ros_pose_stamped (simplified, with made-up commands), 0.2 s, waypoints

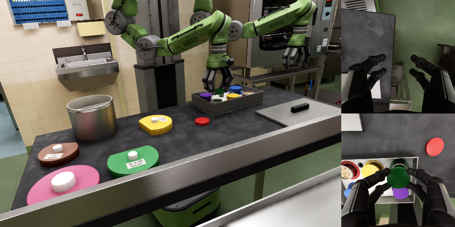R 364 -15 95, 1 0 -100, -16 -99 0, 34, tips 19 -24 146, 18 27 146, -18 27 146, -18 -25 146. L 428 441 125, 0 0 -100, 14 99 0, 54, tips 19 35 147, 18 -35 146, -18 -35 146, -18 36 147. Base. Camera 996 -657 376, -78 49 -39, 56 83 -7
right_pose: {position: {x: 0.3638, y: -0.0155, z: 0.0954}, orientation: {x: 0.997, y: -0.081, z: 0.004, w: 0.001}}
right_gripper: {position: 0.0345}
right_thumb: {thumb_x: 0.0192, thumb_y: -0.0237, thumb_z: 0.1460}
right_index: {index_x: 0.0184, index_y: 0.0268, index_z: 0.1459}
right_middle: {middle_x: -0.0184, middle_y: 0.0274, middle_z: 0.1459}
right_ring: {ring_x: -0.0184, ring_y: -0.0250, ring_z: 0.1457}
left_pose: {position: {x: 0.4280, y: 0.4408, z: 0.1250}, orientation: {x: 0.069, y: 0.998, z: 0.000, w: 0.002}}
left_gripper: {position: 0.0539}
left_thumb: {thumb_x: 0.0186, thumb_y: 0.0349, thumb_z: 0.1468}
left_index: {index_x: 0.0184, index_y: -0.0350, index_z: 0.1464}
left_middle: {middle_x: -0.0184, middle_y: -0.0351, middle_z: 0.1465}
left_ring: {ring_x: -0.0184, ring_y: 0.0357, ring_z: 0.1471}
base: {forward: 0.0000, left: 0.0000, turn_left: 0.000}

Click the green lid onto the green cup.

right_pose: {position: {x: 0.3643, y: -0.0157, z: 0.0949}, orientation: {x: 0.997, y: -0.081, z: 0.004, w: 0.000}}
right_gripper: {position: 0.0193}
right_thumb: {thumb_x: 0.0186, thumb_y: 0.0009, thumb_z: 0.1356}
right_index: {index_x: 0.0204, index_y: -0.0102, index_z: 0.1299}
right_middle: {middle_x: -0.0164, middle_y: -0.0096, middle_z: 0.1299}
right_ring: {ring_x: -0.0164, ring_y: 0.0099, ring_z: 0.1307}
left_pose: {position: {x: 0.4278, y: 0.4407, z: 0.1251}, orientation: {x: 0.069, y: 0.998, z: 0.000, w: 0.002}}
left_gripper: {position: 0.0536}
left_middle: {middle_x: -0.0184, middle_y: -0.0350, middle_z: 0.1465}
base: {forward: 0.0002, left: 0.0001, turn_left: 0.000}
